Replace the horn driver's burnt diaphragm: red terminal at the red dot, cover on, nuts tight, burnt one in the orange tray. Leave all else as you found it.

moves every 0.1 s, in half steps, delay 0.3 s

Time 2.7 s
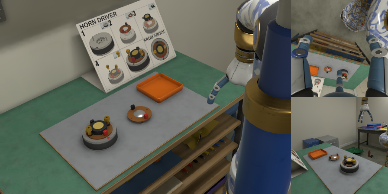C536 R553642426500600500413500450142t500418647i571541647m429541647e542553349

hold
B503498502
B510492507
B519485513
B529478518
B537472523
B542468528
B544466530
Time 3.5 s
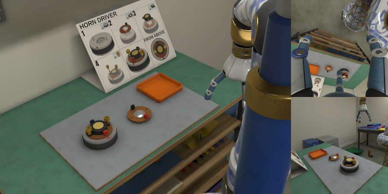C536 R552642433500600500415500448142t500418647i571541647m429541647e543553354

B545466530
B543468528
B539471525
B532476521
B523482515
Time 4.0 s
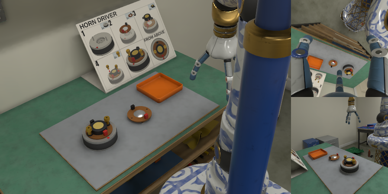C536 R545642462500600500421500439142t500418647i571541647m429541647e544553381

B514489509
hold
hold
hold
hold
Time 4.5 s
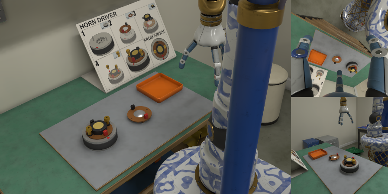C536 R539642477500600500424500435142t500418647i571541647m429541647e543553399

hold
hold
R492502501500502500500t500502500i498499500m502499500
R482506501500506500500t500508500i493496500m507496500
R469510502500518500500t500512500i490494500m510494500
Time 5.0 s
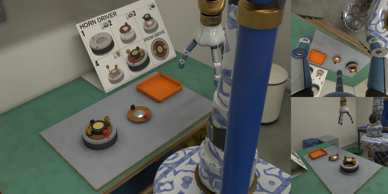C536 R539642477500600500424500435142t500418647i571541647m429541647e543553400

R460514500500532500500t500511500i491495500m509495500
R450516500500556500500t500508500i491495500m509495500
R443518503500576500500t500506500i491495500m509495500
R442520502500586500500t500505500i491495500m509495500
R440520503502590501500t500505500i491495500m509495500
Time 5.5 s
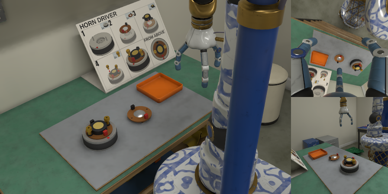C536 R532644477501600500414501450122t500431647i560535647m440535647e542553401

R442518502502592501500t500507500i491495500m509495500
R443520503500592503500t500508500i491494500m509494500
R442520504500590503500t500508500i490494500m510494500
R440520503499590502500t500508500i490494500m510494500
R442520502500590500500t500508500i490494500m510494500
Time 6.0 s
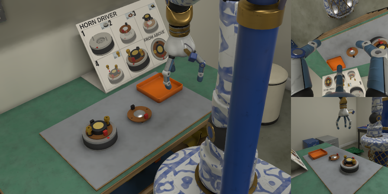C536 R516650478501600500404501528095t500441647i546527647m454527647e540553407

R442520502502590501500t500508500i489494500m511494500
R443520503502590501500t500510500i489494500m511494500
R443522503502590501500t500512499i489494499m511494499
R442522502499592502500t500512499i489494499m511494499
R442522502500590503500t500513500i495497500m505497500
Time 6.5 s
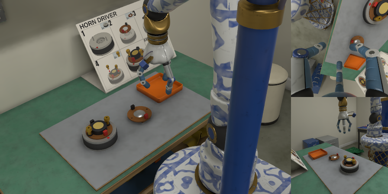C536 R500655479501600500456500590063t500454647i531518647m469518647e535554415

R443522503502590501500t500512500i496497500m504497500
R443522503502590501500t500512500i497498500m503498500
R443522503502592501500t500508497i486492494m514492494
R443524503500590500500t500501500i499500500m501499500
R443524503500590500500t500504499i495498498m505498498
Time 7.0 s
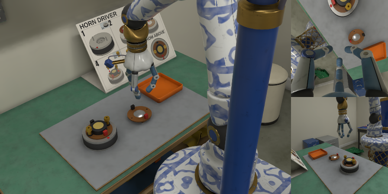C536 R485661479501600500537500593033t500473647i520512647m480512647e529556423

R444526501502592501500t500515495i486492492m514492492
R444528501502592501500t500499500i503501501m497502501
R444528501502590501500t500496502i508504503m492504503
R449528502502580501500
R454528501502568501500
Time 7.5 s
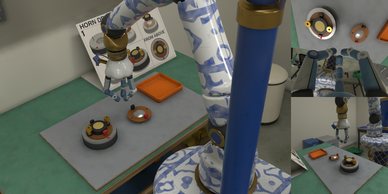C536 R470668480501600500594499534005t500486643i507505641m493504641e518561430

R463526503502546501500i502501501
R472524501500526500500m499501501
R483518500500512500500
R493514500
R497508500
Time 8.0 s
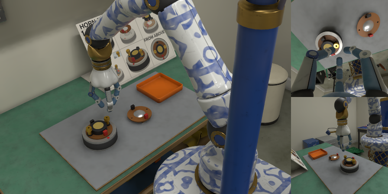C536 R458676481500600500597500475026t500479646i518510646m482510646e506567433

R500506500
hold
R500500500
hold
R500500500
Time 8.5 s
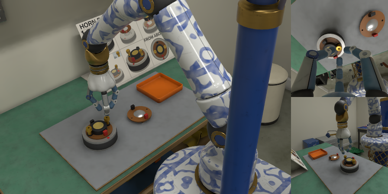C536 R456679481501600500596499472027t500479646i519511646m481511647e503569434

R500502500
R500510497
R499518494
R499526494
R500532497
R501528498
R500522500e501506513
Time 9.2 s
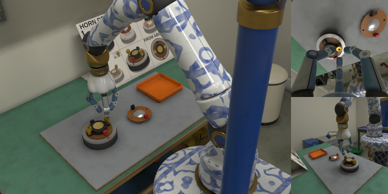C536 R456681480501600500596499472027t500479646i519510646m481511647e502569434

R500510500500500503500e504502511
hold
hold
hold
R500500500500498500500t500502500i498499500m503498500
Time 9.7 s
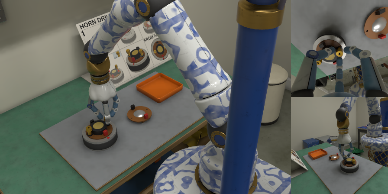C536 R456687480500600500596500473027t500479646i519510646m481511647e501571437

R500500500500496500500t500504500i496498500m505497500
R500500500500496500500t500504500
Rt500504500i496498500m505497500
R500500500500498500500t500504500i496498500m505497500
R500500500500488500500t500504500i496498500m501500499
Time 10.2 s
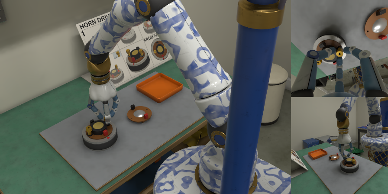C536 R456687480500600500597501474023t500481646i517510646m483510647e501571437

R502500501500448500500t500501500i499500500m502499499
R502500501500406500500t500503498i494497497m508496496
R502500501500386500500t500507496i490494494m513493494
R500498500500382500500t500511494i487492492m517492491
R500498500500380500500m516494492
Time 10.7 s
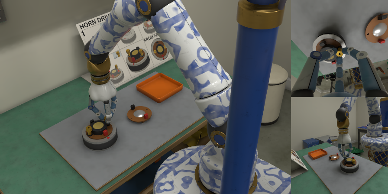C536 R456687480500600500600500491016t500485647i514508647m486508647e502571438

R500498503500380500500t500510495i488492493e526504529
R500498503499380502500m516495492
R500498503499380502500
R499498502500380500500
R499498502500380500500
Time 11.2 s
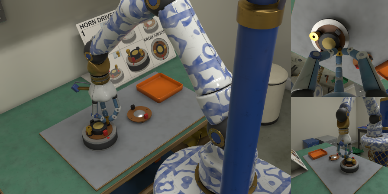C536 R456687479500600500555500584013t500485646i512508646m487505647e507572444

R499498502499380502500e527512530
R500498500499380502500m515496492
R502498501500380500500
R500498500500380500500
R500498500500382500500e525518533
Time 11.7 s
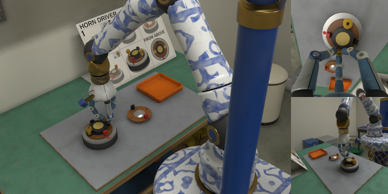C536 R456687480500600500449500586013t500485646i513507646m487505646e513574451

R500498500498382499500
R500498500498380499500
R500498500500380500500
R502498501500380500500
R502498501500380500500e525526531
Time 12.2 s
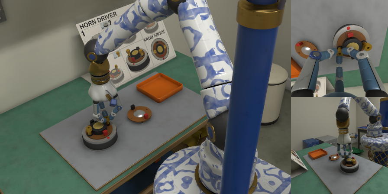C536 R456687480500600500400500494013t500486646i513508646m488506646e520578459

R502498501500380500500
R502498501500380500500
R503500500500382500500i488490492m516495492
R503500500500382500500e521534528
R503498500498380499500
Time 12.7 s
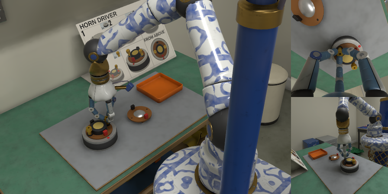C536 R455687480500600500461500408013t500487645i513508646m488507646e525585467

R503498502498388499500
R503500502500430500500
R503498502500474500500
hold
hold
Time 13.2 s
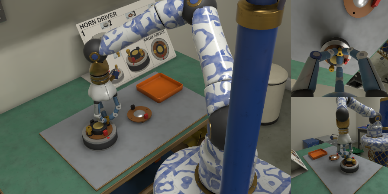C536 R455687479500600500563500423013t500487645i513508646m487507647e530593473

Rt500506497i490493495m512496494
R503500502500512500500t500502499i497498498m504499498
R503500502500554500500t500499500i501500500m499500500
R502500501501596498500t500499500i501500500m499500500e489474482
R501500498501618498500t500498500i502501500m499500500
